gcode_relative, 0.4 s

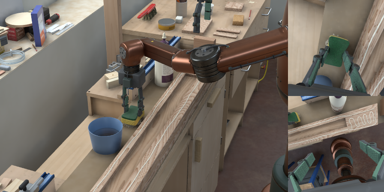R 511 -14 1258, 0 0 -100, 0 -100 0, 138. L 704 269 976, 0 -1 -100, -100 1 0, 48. Camera 1 1770 2021, 34 -79 -51, -92 -39 -2

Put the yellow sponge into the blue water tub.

T1 G91 G1 X0.0 Y-0.6 Z-0.1
T2 G91 G1 X0.0 Y-11.2 Z-24.6 A0.0 B0.0 C0.0 S46.8
